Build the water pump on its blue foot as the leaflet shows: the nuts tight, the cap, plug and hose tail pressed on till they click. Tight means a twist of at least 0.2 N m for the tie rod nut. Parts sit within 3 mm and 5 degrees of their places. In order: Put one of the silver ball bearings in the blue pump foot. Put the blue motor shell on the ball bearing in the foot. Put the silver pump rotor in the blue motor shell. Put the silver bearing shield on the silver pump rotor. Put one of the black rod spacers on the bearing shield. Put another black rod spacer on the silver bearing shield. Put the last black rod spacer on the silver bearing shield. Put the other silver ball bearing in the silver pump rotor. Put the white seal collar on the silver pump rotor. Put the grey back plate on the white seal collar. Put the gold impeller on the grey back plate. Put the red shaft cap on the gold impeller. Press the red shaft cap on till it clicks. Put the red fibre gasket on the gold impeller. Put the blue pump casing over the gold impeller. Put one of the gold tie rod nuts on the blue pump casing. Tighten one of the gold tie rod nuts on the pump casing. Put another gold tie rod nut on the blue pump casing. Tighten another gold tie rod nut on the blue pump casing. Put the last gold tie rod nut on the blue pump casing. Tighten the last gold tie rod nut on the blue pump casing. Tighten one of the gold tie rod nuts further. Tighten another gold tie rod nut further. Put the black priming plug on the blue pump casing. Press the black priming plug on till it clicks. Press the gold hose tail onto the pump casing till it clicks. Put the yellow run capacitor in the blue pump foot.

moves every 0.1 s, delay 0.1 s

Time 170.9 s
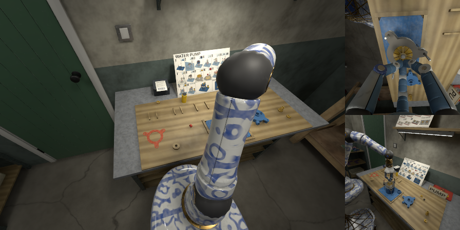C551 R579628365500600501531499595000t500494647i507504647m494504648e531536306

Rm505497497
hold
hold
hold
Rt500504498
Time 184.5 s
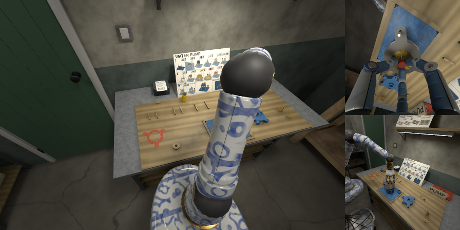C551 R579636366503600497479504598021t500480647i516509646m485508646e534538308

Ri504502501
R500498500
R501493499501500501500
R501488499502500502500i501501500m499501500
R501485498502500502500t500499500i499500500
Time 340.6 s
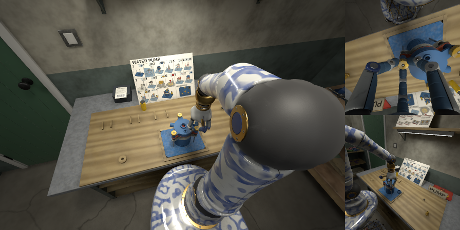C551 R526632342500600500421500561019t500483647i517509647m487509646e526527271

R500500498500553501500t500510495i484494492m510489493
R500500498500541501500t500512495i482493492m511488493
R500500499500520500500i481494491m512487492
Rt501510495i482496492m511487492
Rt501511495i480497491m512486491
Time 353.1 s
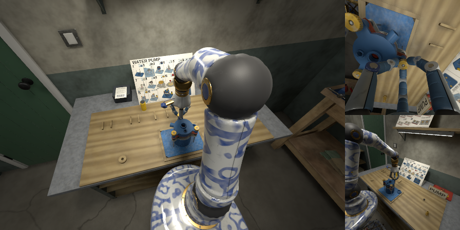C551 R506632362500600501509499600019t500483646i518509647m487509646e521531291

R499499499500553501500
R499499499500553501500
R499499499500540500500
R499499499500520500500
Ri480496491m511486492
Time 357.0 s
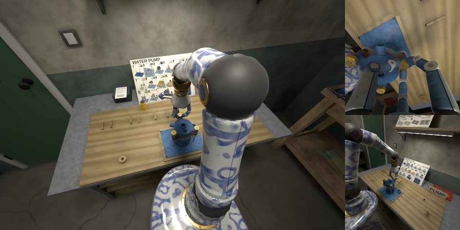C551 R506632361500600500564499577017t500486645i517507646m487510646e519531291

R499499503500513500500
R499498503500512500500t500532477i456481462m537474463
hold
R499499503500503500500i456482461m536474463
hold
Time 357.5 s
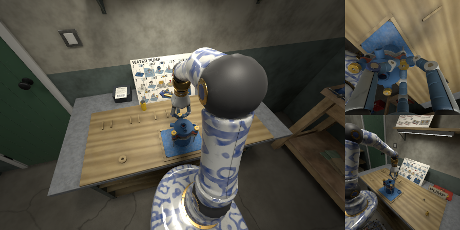C551 R506632361501600500576500565017t500486645i518507646m487510645e519531291

hold
R499498502501506500500i456483462m537474463
R499498502501511501500
R499499502500509501500
R500499502500504500500
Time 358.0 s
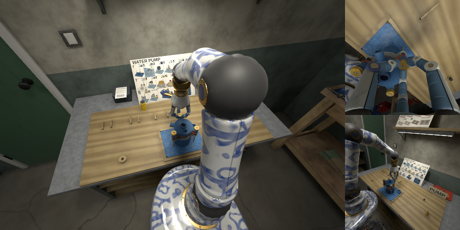C551 R505632361500600500582500557017t500486645i517508646m486510646e519531291

hold
hold
R500498502500506500500t501532477i455483461m536473462
R499498502500511500500
R500499502500509500500
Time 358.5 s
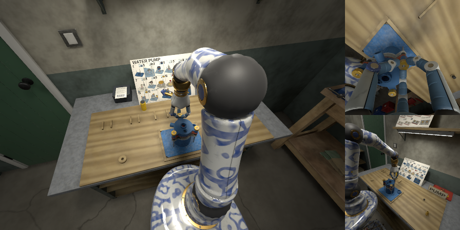C551 R506632361501600500586500552017t500486645i517508646m486509646e519531291

R500499502
hold
hold
R500498502501512500500
R500498502501522501500
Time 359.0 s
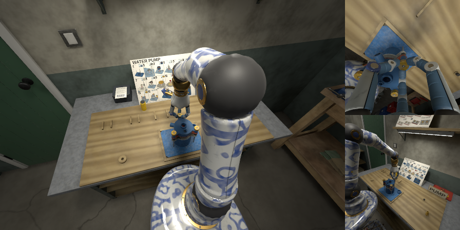C551 R505632362501600500589499545017t500486645i516509646m485508646e519531291

R500498502500517501500
R500498502500508500500t501532477i454485461
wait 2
Rt501525484i460486470m531478473
Rt500509496i485495494m511490494
Rt500499500i500500501m499500500
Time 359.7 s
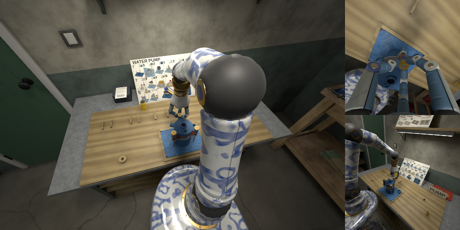C551 R505632361501600500596499528017t500486645i518506646m488512646e519531291

Rt500499500i501501500
Rt500499499m499500499
R500500501t500499499i502502499m499500499
Rt500495499i504504499m496501499
Rt500488500i507506500m491503500
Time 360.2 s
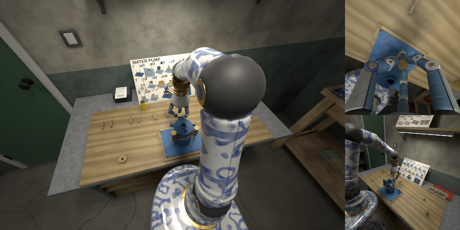C551 R505632362501600500596499527024t500482646i520507646m484513646e519531291

Ri505506500m490503500
Rt500494501m493501501
R500498500500499500500m497500501
R500489499500493500500
R500480498500485500500i500501500
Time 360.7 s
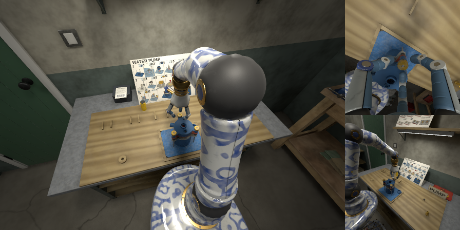C551 R505631362501600500596499529042t500471646i526514646m474515647e519531291

R499481495500469500500
R498486493500454500500
R497489490500447499500
R497491488500446499500
R496493486500446499500
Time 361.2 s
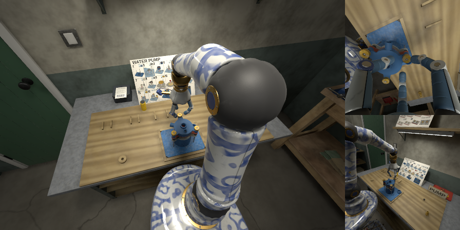C551 R504623358500600501552499585042t500471646i525514646m474515647e521529285

R496495486499445499500
R495496486499446500500
R495497486500447500500
R496497485500446500500
R496499485500446499500
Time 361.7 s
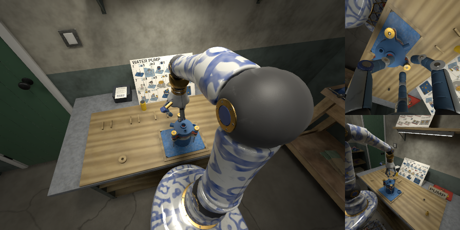C551 R502620350500600501455499589042t500471646i525514646m474515647e523528278

R495500486500446499500
R495501485500446499500
R496502485500446500500
R496503486499446500500
R496505486499446499500
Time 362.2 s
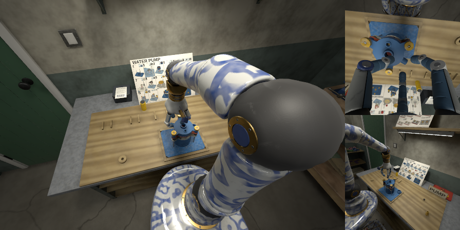C551 R500621342499600501400499509042t500471646i525514646m474515647e525527271

R496507487500446499500
R496509488500446500500
R497511490500446500500
R498513492500446500500
R498513494501448500500
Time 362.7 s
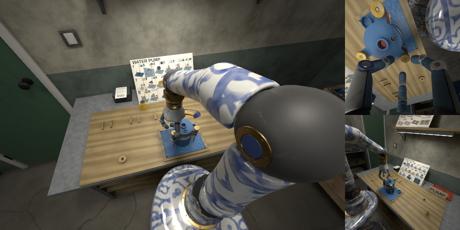C551 R498626336500600499440499420042t500471646i525514646m474515647e527527269

R499514496501461499500
R499513498500475499500
R499508500500488500500
R500502500
hold
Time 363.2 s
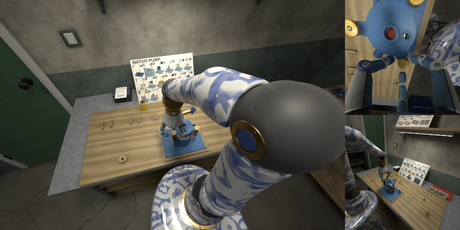C551 R497632334500600500488500401042t500471646i525514646m474515647e526527271

hold
R501500500t500502500i498499500m503498499
Rt500504500i496498500m505497499
Rt500504500
Rt500504500i496498500m504498500
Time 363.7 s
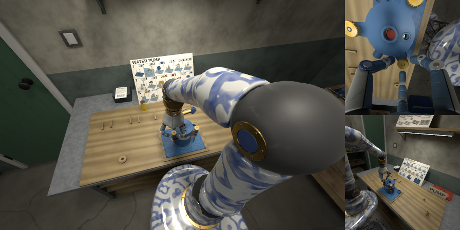C551 R498632334500600500488500401036t500474646i523513646m477513646e526527270

Rt500504500i496498500m503498500
R501500500500504500500t500504500m503498500
R501500500500523500500t500504500i496498500m504498500
R501499501500543500500t500504500i496498500m503498500
R501499501500553501500t500504500m503498500
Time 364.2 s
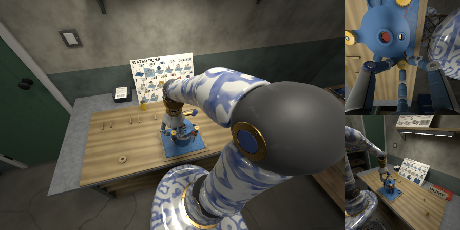C551 R498632334500600500465500406025t500480646i518511646m482511646e526527270

R501500500499555501500t500499500i501500500m504498500
R500500500499555501500i500501500m504498500
R500500500500555500500t500503499i497499499m501499499
R502500500500556500500t500508497i491495496m506496496
R502500500500555501500t500513495i486492493m512492493
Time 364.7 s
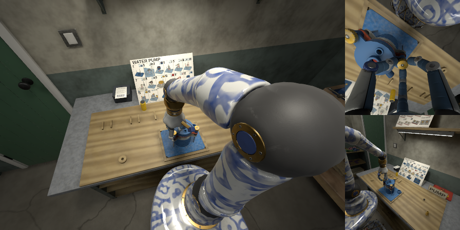C551 R498632335500600500402500482022t500481647i518510647m485510647e526527270

R501500500500555501500t500512495i484492492m515490492
R501500499499556501500m514490492
R501500499499556501500m513491492
R501499499499555500500
R500499499500555500500
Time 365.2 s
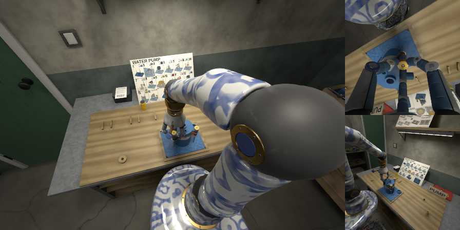C551 R499632334499600500434499576019t500483646i517510646m486510646e526527269

R500500499500555500500
R500500498500556501500
R500500498500556501500
R500499498500555501500
R500500499500555500500i484493492
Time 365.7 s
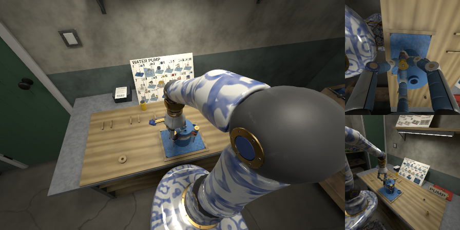C551 R499632334500600501532499595019t500483646i517510646m486510646e525527268

R500500499499555500500
R499499499499556501500
R499500499500555501500
R499500499500555500500
R499499499500555500500i483493491m512491493
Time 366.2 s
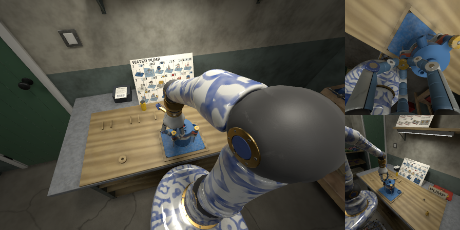C551 R498632334500600500598500521019t500483646i517510646m487510645e524527269

R499500499500551500500
R499500499500532500500
R500499499500512500500
hold
hold
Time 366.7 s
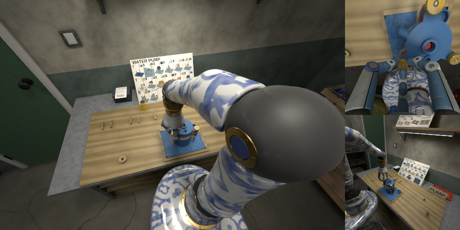C551 R498632334501600500593499462019t500483646i517510646m487510645e524527269

R499500499500521501500
R499499500500539501500i482494491
R499499500499529500500
R499500499499511500500
R499499499500502500500
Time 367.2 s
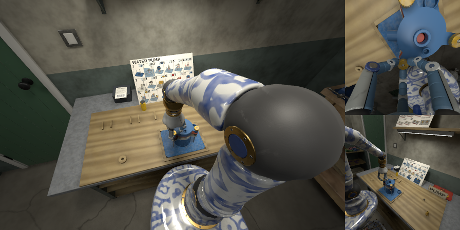C551 R498632334500600499572499430019t500483646i516511646m486510645e524527269

hold
Rt500508497i486495494m509494496
Rt500503499i495498498m503498499
R499499499500498500500t500499500i501500500m499500500
R499500499500496500500t500499500i501501500m499500500
R500500499500491500500t500498500i501501500m498501500
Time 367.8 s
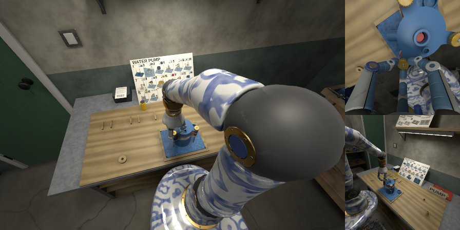C551 R498632334501600500572499431022t500482647i519511647m486510646e524527269

R500500499500473500500t500498500i501501500m498501500
R501500499500455500500t500497499i501501499m497502499
R501500500500446500500i501501499
R501499500500444499500t500499500m499501500
R501499500500444499500t500499500m499500500
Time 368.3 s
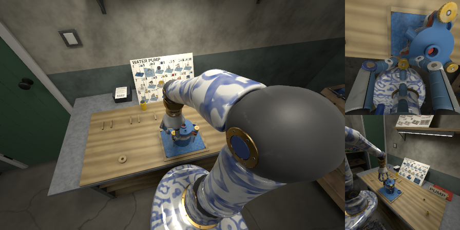C551 R498632334500600500600500492028t500478646i520513646m483512645e524527269

R501500500500444500500i500499500m498500501
R501500500500445500500t500499501
R501500500501444500500m498500501
R501500501500444500500
R501500501500444499500t500499500i500500501
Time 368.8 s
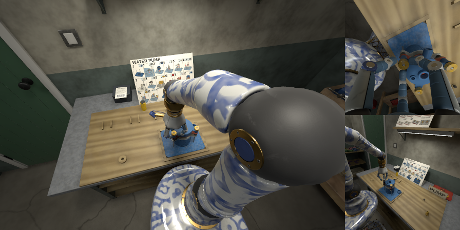C551 R499632334500600501557499582030t500477647i520512646m481512646e525527268

R501500501500445499500
R501500501500445500500m499500500
R500500501500444500500
R500500501500444499500
R500499501501444499500
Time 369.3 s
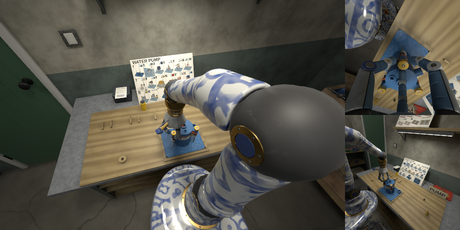C551 R499632334499600500457500590031t500476647i520512647m480512646e525527269

R499499501501445500500
R499500501500445500500
R499500501500444499500
R499500501500444499500
R499500500500445499500
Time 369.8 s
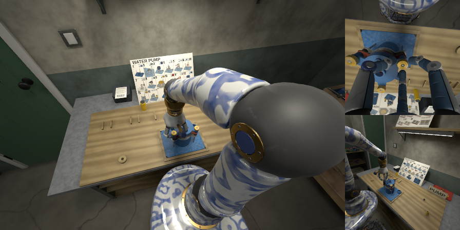C551 R498632335500600500400500509031t500476647i520512647m480512646e526527270

R499500500500444500500
R499500500500444500500
R499500499501444500500
R499500499501445499500
R500499499501445499500
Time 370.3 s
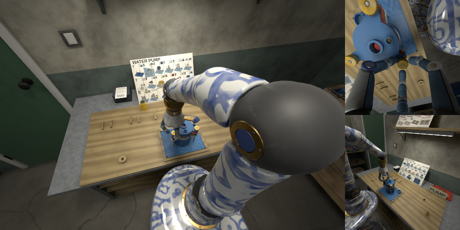C551 R498632334500600500443499418031t500476647i520512647m480512646e526527270

R500500500500448500500
R500500500500467500500
hold
R500500499500498500500
hold
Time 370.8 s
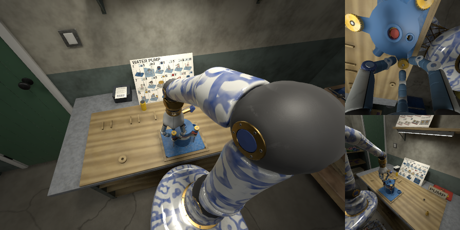C551 R498632334500600500499500400031t500476647i520512647m480512646e526527270

hold
Rt500503500i497498500m502499500
Rt500506500i495497500m504498500
hold
Rt500506499m504498500
Rt500501499i500499499m504498500
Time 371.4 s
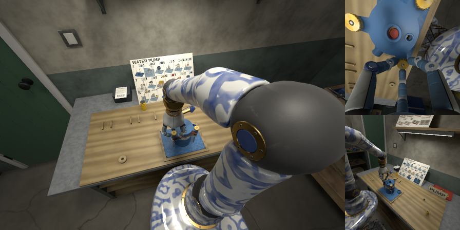C551 R498632334500600499499499400024t500481647i518511648m483510646e526527270

Rm504498500
Rm504498500
Rt500503499i496497498m502499499
Rt500508497i490494496m507496496
Rt500510496i487493494m510494494
R500499500500504500500
R500499501500524500500
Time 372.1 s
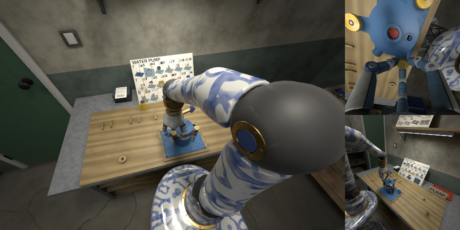C551 R498632334500600499499499400020t500482646i517510647m486508646e526527270

R500499501500546500500
R501499501500557500500i488493494
R501499501500558501500t500510496i486492494m511493494
R501499500500558501500t500511495i485491493m512492493
R502499500499555501500t500512495i484491492m513491492
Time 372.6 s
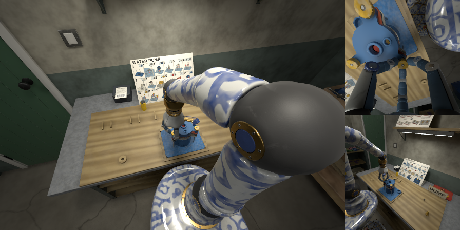C551 R498632335500600500421500438019t500482646i517510647m487508646e526527270

R501499500499534500500
R501499500500512500500
hold
R500499499500500500500
hold
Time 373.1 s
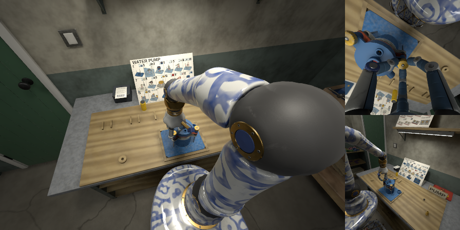C551 R498632335499600500403499475019t500483646i517510647m487508646e526527270

hold
R501499500500522500500
R501499500500544500500
R501499499500552501500t500510495i486492493m510492493
R501499499500552501500i486493493
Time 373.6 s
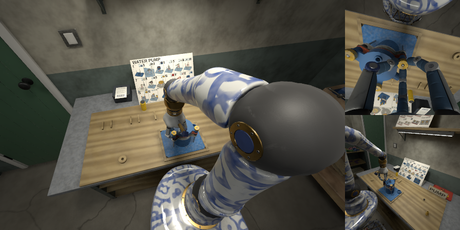C551 R498632335500600500401500516019t500482646i517509647m487509646e525527270

R501499499500553501500
R501499498500549500500t500511495i485492492m512490493
R501499499499530500500
R500499499499511500500i484492492
Rm512489492
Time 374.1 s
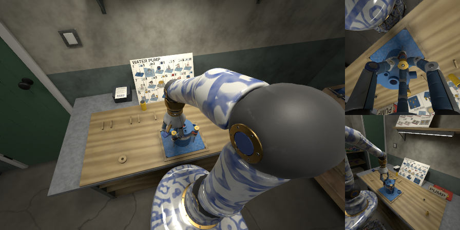C551 R499632334500600500439500580019t500483646i517509647m487509646e525527269

hold
Rt500508496i487494494m509492494
Rt500503499i496498498m503497498
R500499499500499500500t500499500i501500500m500501500
R500499499500497500500t500499500m499501500
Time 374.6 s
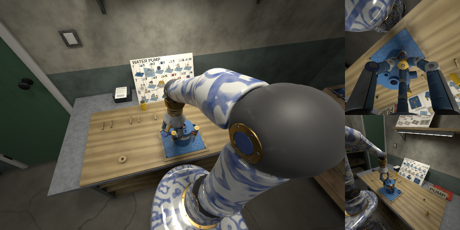C551 R499632334500600500440500580020t500482646i517510647m486509646e525527269

R500499500500492500500t500498500i502500500m499501500
R500500500501475500500t500497500i502501500m498500500
R500500500501461500500t500494500i505502500m494503500
R500500500500471500500m493503500
Rt500496500i503502499m495502500
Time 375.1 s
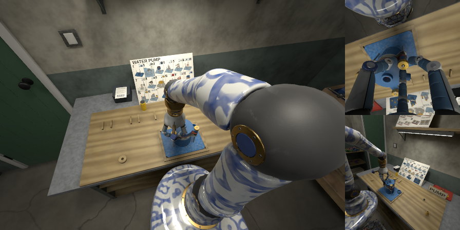C551 R499632334500600501414499550030t500477646i521512647m482512647e526527269

Ri501501499
R500499500500500500500
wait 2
Rt500503500i498499500m502498500
Rt500505500i496498500m504497500
hold
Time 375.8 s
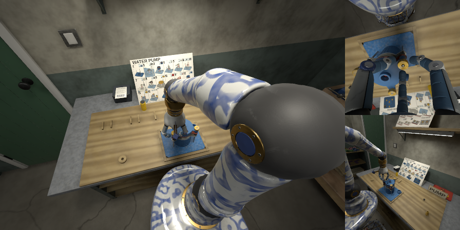C551 R499632334499600500412500547033t500476647i522513646m479512647e526527269

Rt500505500i496498500m505498500
Rt500505500i496498500m505498500
Rt500505500i496498500m505498500
Rt500505500i496498500m505497500
Rt500507497i491495496m509494495
Rt500520488i475485483m526485481
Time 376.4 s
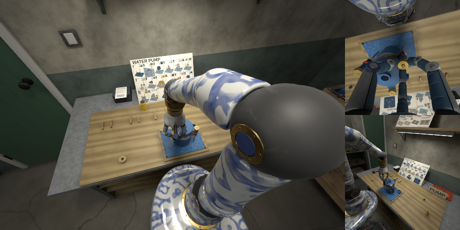C551 R499632334500600500412500547021t500483647i518511647m484509648e526527269

Rt500532477i462478466m538478464
R500500500500501500500t500527482i467480473m533481472
R499499499500504500500t500524485i470482477m529483477
R498499498500508500500
R498499497500511500500t500525484i469481475m531481474
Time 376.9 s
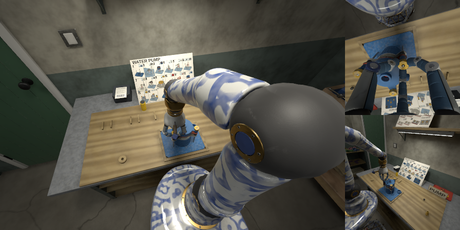C551 R499632334500600500414500551018t500484646i516510646m486509646e525527269

R498499497500512500500t500529481i465480471m534479470
R498499497500508500500t500531478i462479466m537477465
Rt500533476i461478464m538476462
hold
R498499498m538476463
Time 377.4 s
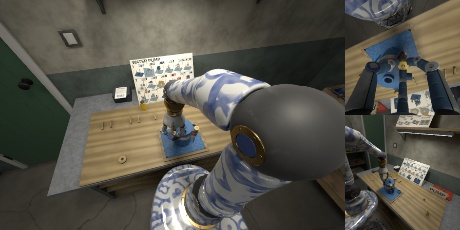C551 R499632334500600501421500561017t500484645i516509645m487509646e525527269

hold
R498499498499504501500
R498499498499510501500
R498499498500513500500
R497499498500513500500
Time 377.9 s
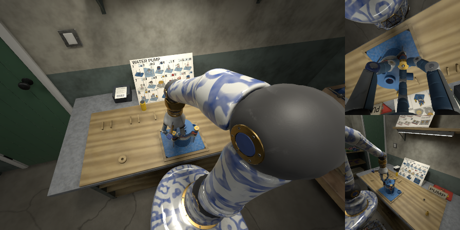C551 R499632334499600500427500568017t500485645i516509645m487509646e525527269

R497499498500509500500
hold
hold
R497499498500512501500
R497499498500522501500
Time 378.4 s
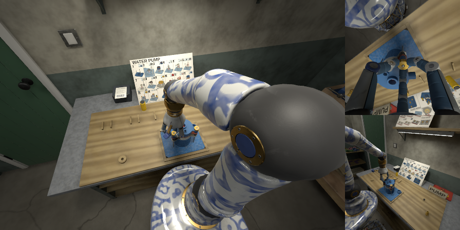C551 R499632334500600501435500576017t500485645i516509645m487509646e525527269

R497499498499517500500
R497499499499507500500
hold
hold
R497499499500512500500
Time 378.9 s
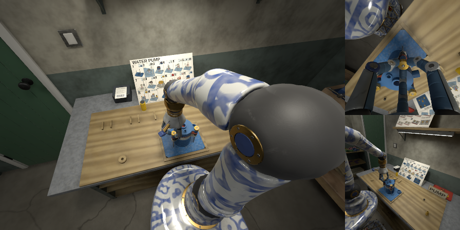C551 R499632334500600500451500587017t500485645i516509645m487509646e525527269

R497499499500522500500
R497499499500516501500t500532477m537475463
R497499499500506501500
hold
R497499499500501500500
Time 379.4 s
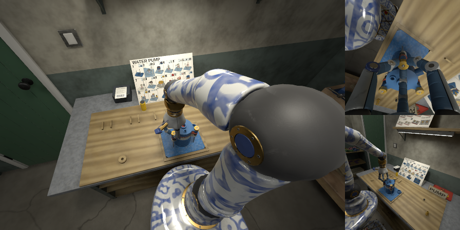C551 R499632334500600500470500595017t500485645i516509645m487509646e525527269

hold
Ri460479464m537474463
R497499499500502500500
R497499499500512500500
R497499499500521501500
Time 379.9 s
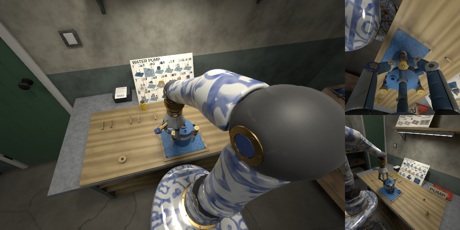C551 R499632334500600500473500596017t500485645i516509645m487509646e525527269

R497499499500516501500
hold
hold
R497499500500513500500
R497499500500522500500
